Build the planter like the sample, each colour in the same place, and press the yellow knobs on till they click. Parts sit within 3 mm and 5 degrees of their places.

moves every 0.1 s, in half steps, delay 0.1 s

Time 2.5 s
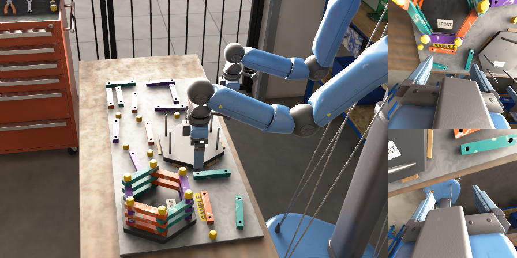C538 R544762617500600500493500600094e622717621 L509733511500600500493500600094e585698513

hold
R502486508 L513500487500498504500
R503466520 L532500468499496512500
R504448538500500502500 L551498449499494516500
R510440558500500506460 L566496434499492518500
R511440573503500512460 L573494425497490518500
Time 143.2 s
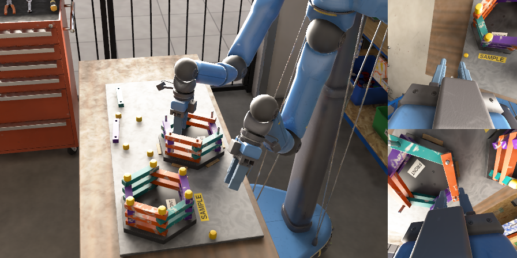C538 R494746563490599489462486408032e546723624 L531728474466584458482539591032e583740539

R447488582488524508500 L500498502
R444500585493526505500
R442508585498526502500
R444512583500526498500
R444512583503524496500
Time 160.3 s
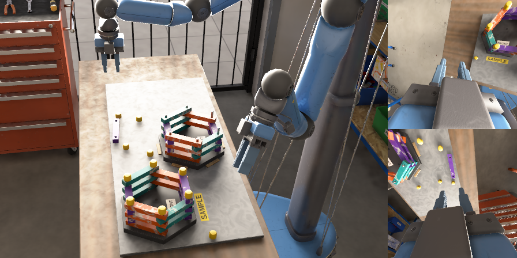C538 R435715600500600499400500490032e509666629 L534701461466584457482539590032e586713526

R500528500e498528500 L502528500e498530498
R500536500e500536500 L500538500e500538500
R500546500e500540500 L498546500e503542505
R500546500e500540500 L500546500e503542505
R500544500e500540500 L502544500e502542502
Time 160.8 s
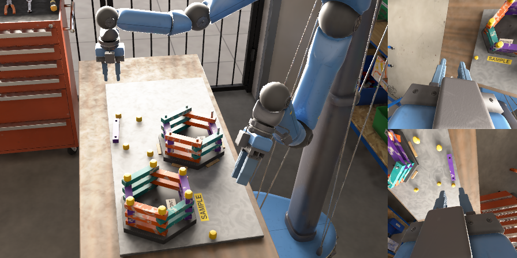C538 R435726600500600499400500490032e509676629 L534712461466584457482539590032e586723526

R502540500e500540500 L502540500e500542500
R502538500e500540500 L500538500e500540500
R500538500e500538500 L500540500e500540500
R500538500e498538500 L500538502e498540500
R500538500e500538500 L500538502e500540500
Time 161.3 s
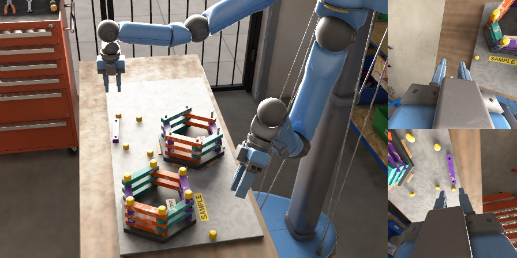C538 R435737600500600499400500490032e509687629 L534723461466584457482539590032e586734527

R500538500e500538500 L500538500e500538500
R502536502e500536500 L502536500e500538498
R502538502e500536500 L502538500e500538500
R500538500e500536500 L502538500e500538500
R500534500e498536500 L500534500e498538498
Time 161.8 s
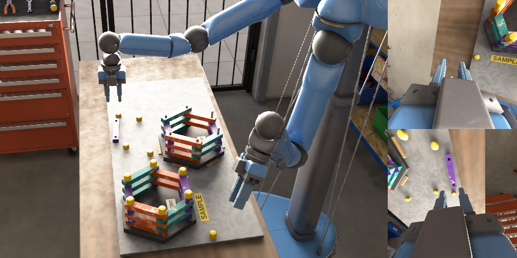C538 R435748601500600499400500490032e509698629 L534734461466584457482539590032e587745527

R500534500e500536500 L500536500e498538498
R500538500e500538500 L500538500e500540500
R502538500e500538500 L500538500e500540500
R502536500e500538500 L500536500e498538498
R500536500e498536500 L502536500e498538498
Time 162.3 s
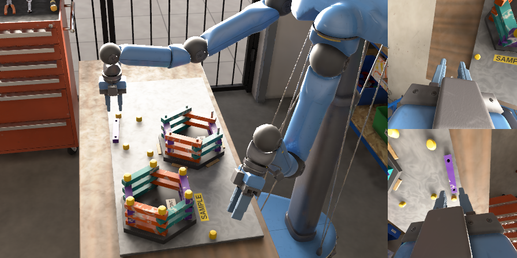C538 R435759600500600499400500490032e509709629 L534745461466584457482539590032e586756527

R500538500e498538500 L502538500e498540500
R500540500e500540500 L500540500e500540500
R502536500e500538500 L500536500e498538498
R502528500e498536500 L500528500e495536495
R500520500e498528500 L500518500e493528493
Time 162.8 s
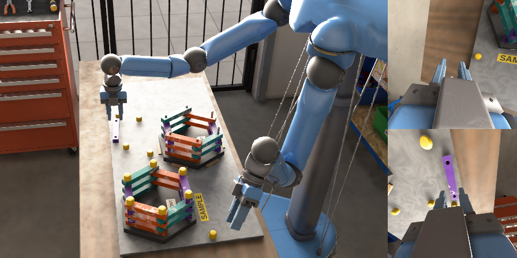C538 R435769600500600499400500490032e509719629 L534755461466584457482539590032e586766526

Re498512500 L500508500e497514495
Le500504500
hold
hold
hold
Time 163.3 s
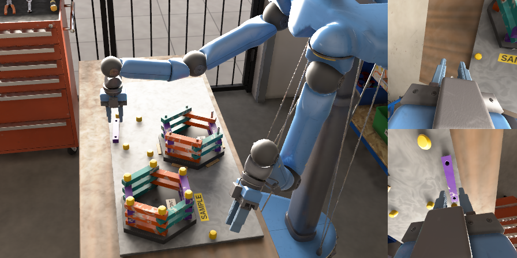C538 R435770600500600499400500490032e509721629 L534756461466584457482539590032e585768525

R501516496502500498500
R502532490
R499536492
R501534496
R500528500
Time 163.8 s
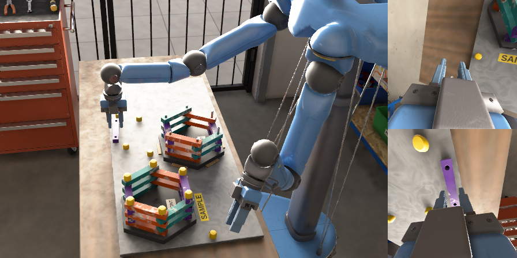C538 R435777599501600500400501490032e509720628 L534756461466584457482539590032e585768525

R500522500 L502500502
R500512500
hold
hold
R500498500500500500468
hold
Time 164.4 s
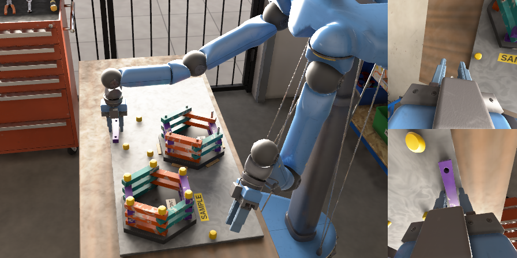C538 R435780599500600500400500490032e509720628 L534756461466584457482539590032e586768526

hold
hold
hold
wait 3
R502498500 L500496500
R502490500e502494500 L500490500e500490500
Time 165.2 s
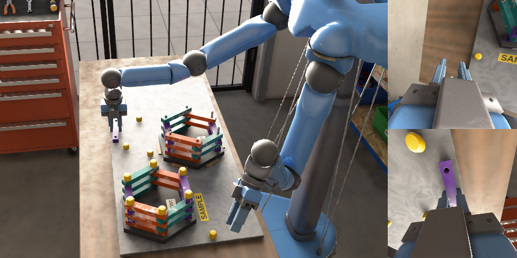C538 R435780599500600500400500490021e509721628 L534756461466584457482539590032e585768525

R500480500e500480500 L500480500e502480500
R500470500e500468500 L502470500e502470502
R502462502e500464500 L502462500e500462500
R502452500e500460500 L502454500e498458498
R500448500e500460500 L500450500e495456495
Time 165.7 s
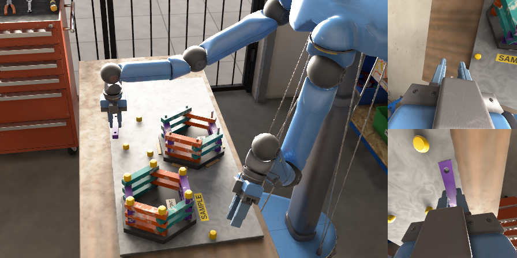C538 R435772599500600500400500490021e509712628 L534748461466584457482539590032e585759525

R500452500e500460500 L500452500e495458495
R500458500e500462500 L500458500e498460498
R500462500e500462500 L500462500e502462502
R500460500e500460500 L500462500e502460502
R500458500e500460500 L502460500e500460500
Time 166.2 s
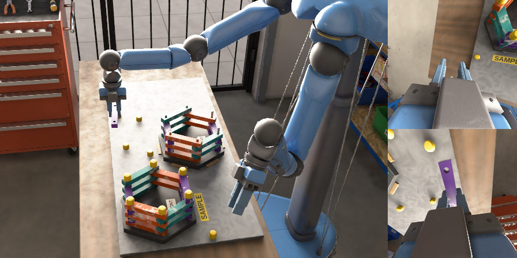C538 R435760599500600500400500490021e509701628 L534735461466584457482539590032e585748524

R502460500e500462500 L502460500e500462500
R502464500e500462500 L500462500e502462502
R500460500e500460500 L500460500e500460502
R500460500e500460500 L500462500e502460502
R500460500e500460500 L500460500e502460502
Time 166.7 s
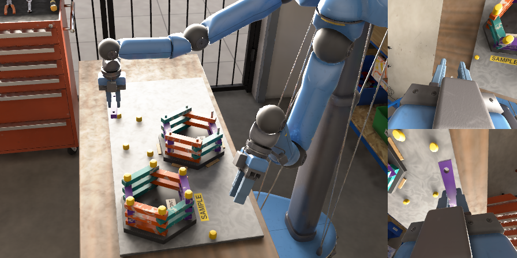C538 R435749599500600500400500490021e509690628 L534724461466584457482539590032e585737524

R502460500e500460500 L502458500e500460500
R500458500e500460500 L502458500e500460500
R500458500e500462500 L500460500e500460500
R500460500e500462500 L500462500e500462502
R500464500e500462500 L500464500e502462502
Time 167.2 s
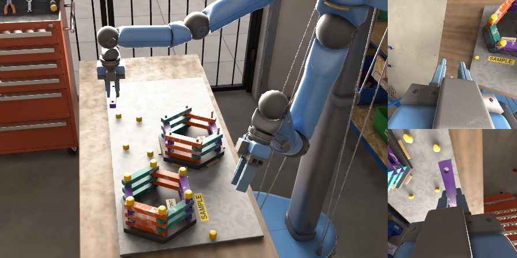C538 R435738599500600500400500490021e509679628 L534713461466584457482539590032e585726524

R500462500e500462500 L502462502e500462502
R502462500e500464500 L502462502e500462502
R502460500e500464500 L500460500e500462500
R500464500e500462500 L500464500e502462502
R500470500e500462500 L500472500e507464507
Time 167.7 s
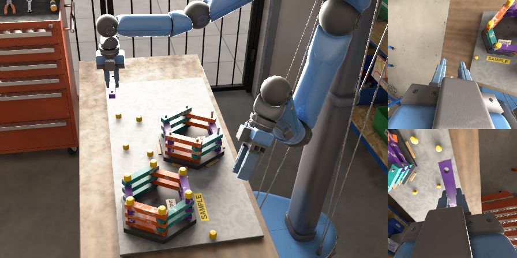C538 R435727599500600500400500490021e509668628 L534703461466584457482539590032e585715525

R500480502e500472500 L500482500e507474507
Re500488500 L502492500e504488503
R500498500
hold
hold
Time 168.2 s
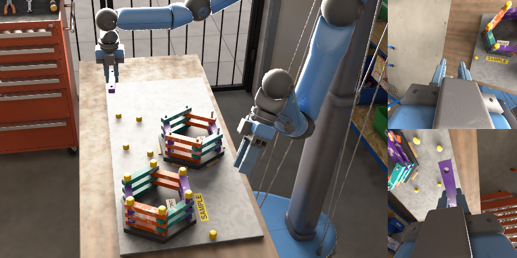C538 R435724599500600500400500490021e509664628 L534700461466584457482539590032e586712526

hold
R527502495
R557508490
R583514489500498500500
R596514487
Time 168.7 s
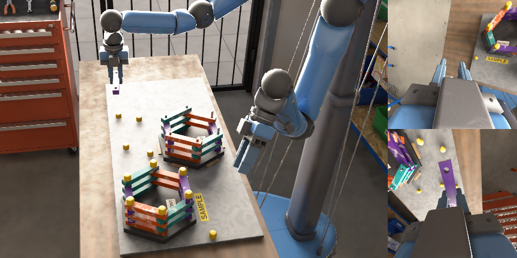C538 R443726598500600500400500490021e518679628 L534700461466584457482539590032e586712526

R604518484500498498500
R603518484500496500500
R601520484497496508500
R599520483492498513500
R601520484492498511500
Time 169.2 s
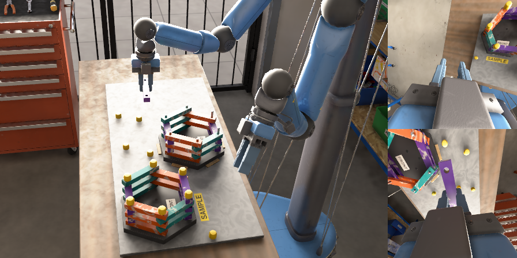C538 R470731593495600498401495487021e541702632 L534700461466584457482539591032e586712526

R600520486493498507500
R601522484495498505500
R599522483496496501500
R599524483
R599524483498498498500
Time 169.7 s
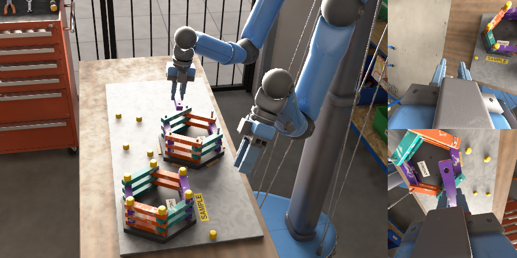C538 R498736589489599492402488485021e563713638 L534700461466584457482539590032e586712526

R601526484499496496500
R599526483501496494500
R586526485503498492500
R567526490503498492500
R542526493505498493500
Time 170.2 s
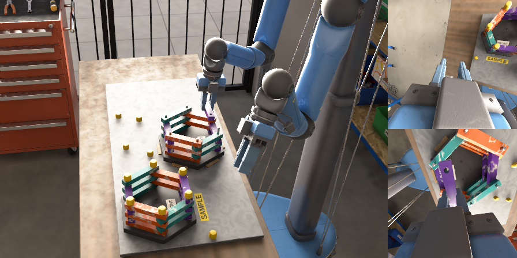C538 R524744585494600493402493483021e576717645 L534700461466584457482539590032e586712526

R519524497507500493500
R504514499
hold
hold
hold
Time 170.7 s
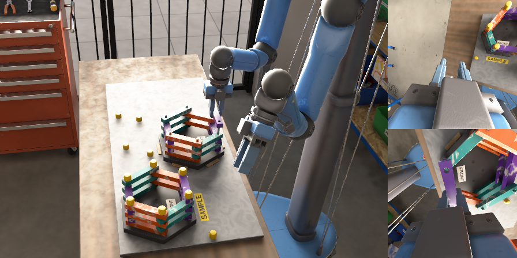C538 R528748584497600497402497482021e576717644 L534700461466584457482539590032e586712526

hold
hold
R500500500
R500504500500500498500
R500508500502500498500
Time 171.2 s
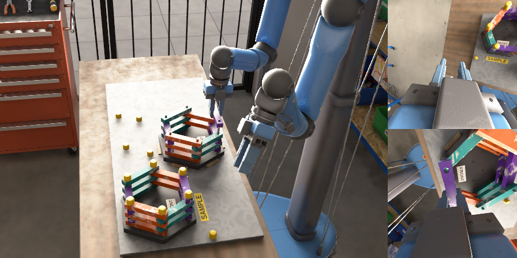C538 R528748584497600497402497482021e576717644 L534700461466584457482539590032e586712526

R500508500502500498500
R500510500503500496500
R500510500505500497500
R500510500
R500510500
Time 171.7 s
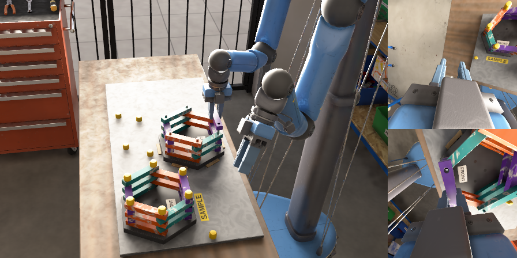C538 R528751584500600500402500482021e575716643 L534700461466584457482539590032e586712526

R500510500
R502510500
R502510500
R500510500
R500510500
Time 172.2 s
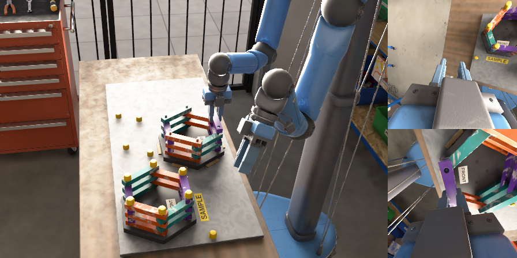C538 R528754584500600500402500482021e576717644 L534700461466584457482539590032e586712526

R500510500
R500510500
R500510500
R500508500
hold
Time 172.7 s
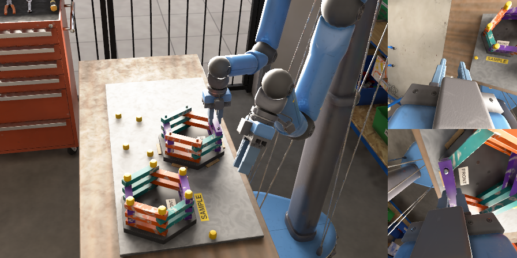C538 R528757584500600500402500482021e576717645 L534700461466584457482539590032e586712526

hold
R500500500500500500511
hold
hold
hold
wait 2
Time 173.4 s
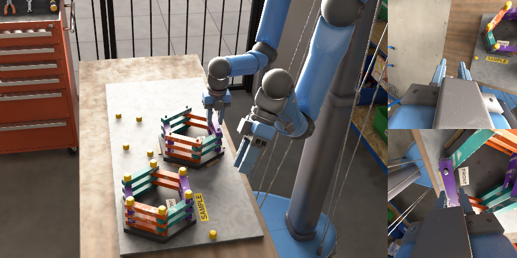C538 R528757584500600500402500482032e576717645 L534700461466584457482539590032e586712526

R502494500
R502474500
R497454504498500500500
R482448519493510505500
R469452537488522510500
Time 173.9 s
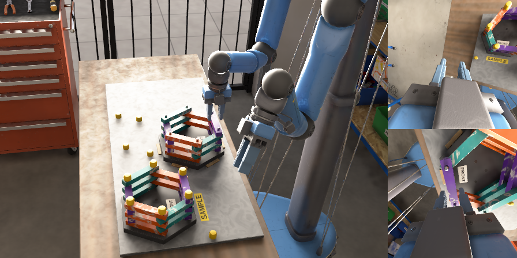C538 R526749586498600497401498485032e576717645 L534700461466584457482539590032e586712526

R458468551490528508500
R453482558495530505503
R450494560498532502500
R449500558500534500500
R449508556503534496500
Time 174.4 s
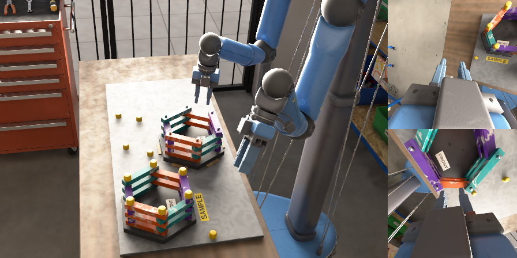C538 R513744601493600493401494515033e576717649 L534699461466584457482539590032e586712526

R449514556505534495500
R451520556505532493500
R453528557506530491500
R453542555505530493500
R456554551503530494500
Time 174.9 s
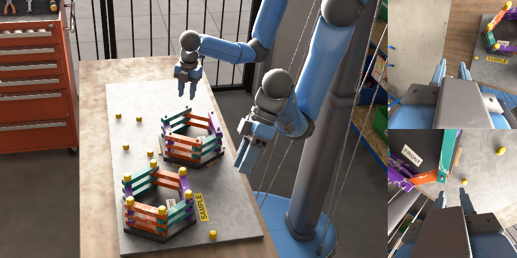C538 R499752616499600499410500545035e569716649 L534700461466584457482539590032e586712526

R466566541502524498500
R477572528502516500500
R487562516500510500500
R495544507
R500524502
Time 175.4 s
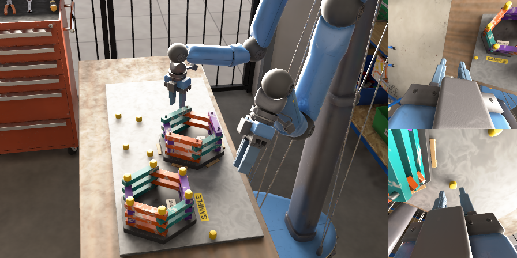C538 R493768623501600500418501557035e568716651 L534700461466584457482539590032e586712526

hold
hold
hold
R500514500
R500530502
R502536502
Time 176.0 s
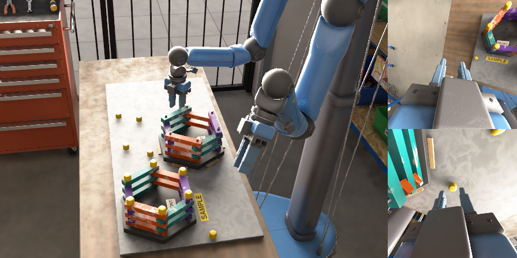C538 R493772623501600500418501557035e568716651 L534700461466584457482539590032e586712526

R502536500
R500530500
R500520500
R500510500
hold
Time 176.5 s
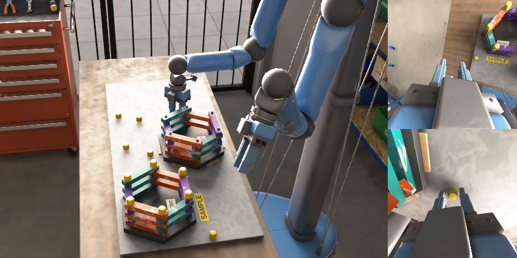C538 R493780624501600500418501557035e568716651 L534700461466584457482539590032e586712526

hold
R500500500502500502465
hold
R502500500500500500500
hold
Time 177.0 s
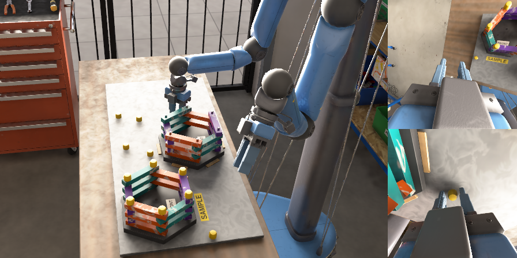C538 R493780624500600500418500557035e568716651 L534700461466584457482539590032e586712526

hold
hold
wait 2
R500498500
hold
hold
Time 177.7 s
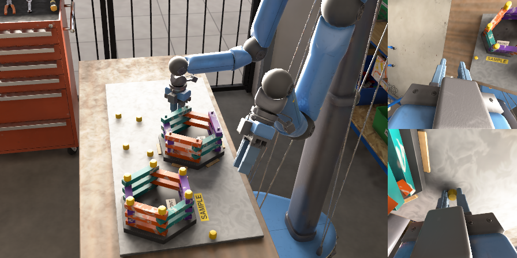C538 R493780624500600500418500557022e568716651 L534700461466584457482539590032e586712526

hold
R500474500
R500446498
R503424492
R507410485
R511408474
